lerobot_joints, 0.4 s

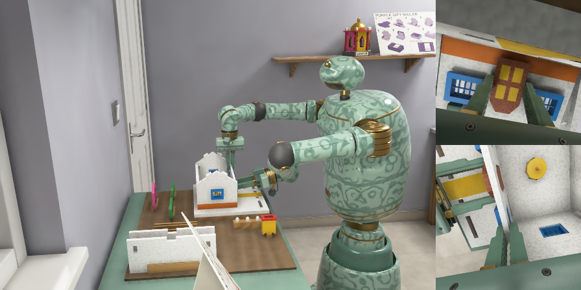R joints 102 18 -83 82 -132 120 114, 551 -65 943, 0 0 -100, 100 0 0, 6. L joints 98 5 -123 113 52 -133 -7, 532 3 889, 98 -1 -20, 1 100 0, 43. Torso joints 239. Base. Camera 695 1471 1479, -6 -96 -28, -100 7 -3
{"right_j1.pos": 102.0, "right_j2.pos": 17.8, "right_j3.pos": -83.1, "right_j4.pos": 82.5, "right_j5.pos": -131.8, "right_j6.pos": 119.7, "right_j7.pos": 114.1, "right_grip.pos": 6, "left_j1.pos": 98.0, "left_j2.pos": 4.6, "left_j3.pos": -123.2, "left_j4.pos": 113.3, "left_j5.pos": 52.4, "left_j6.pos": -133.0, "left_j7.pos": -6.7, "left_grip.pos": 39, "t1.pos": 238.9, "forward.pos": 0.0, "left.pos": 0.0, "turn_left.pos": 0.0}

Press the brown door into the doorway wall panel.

{"right_j1.pos": 101.6, "right_j2.pos": 18.0, "right_j3.pos": -83.0, "right_j4.pos": 82.8, "right_j5.pos": -131.9, "right_j6.pos": 119.3, "right_j7.pos": 114.4, "right_grip.pos": 5, "left_j1.pos": 97.8, "left_j2.pos": 4.3, "left_j3.pos": -123.4, "left_j4.pos": 113.7, "left_j5.pos": 53.3, "left_j6.pos": -134.3, "left_j7.pos": -5.6, "left_grip.pos": 36, "t1.pos": 239.9, "forward.pos": 0.2, "left.pos": 0.0, "turn_left.pos": 0.0}
